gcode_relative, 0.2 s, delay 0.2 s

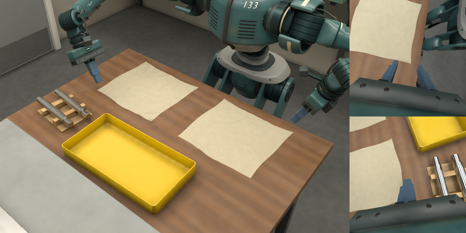R 490 -281 940, 4 50 -87, 100 -8 0, 0. L 236 335 952, -2 -43 -90, -100 4 0, 51. Base. Camera 1154 595 1697, -59 -48 -65, -63 77 0

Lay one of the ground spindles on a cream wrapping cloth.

T1 G91 G1 X27.0 Y-21.4 Z5.8 A0.0 B0.0 C-0.2 S26.0
